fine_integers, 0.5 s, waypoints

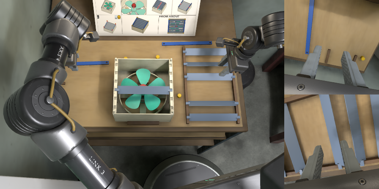R 490 -144 105, -1 26 -97, 97 -25 -8, 32. L 604 368 198, 0 0 -100, -97 24 0, 37. Base. Camera 168 260 1045, 30 -9 -95, -25 -97 1
48953,-14361,10540,-23189,-17758,-2232,3209,60405,36781,19763,-19371,24689,31,3685,0,0,0

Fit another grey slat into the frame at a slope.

48961,-14746,8004,-23261,-17837,-2186,3209,60497,36754,19717,-19370,24693,42,3655,8,-2,0
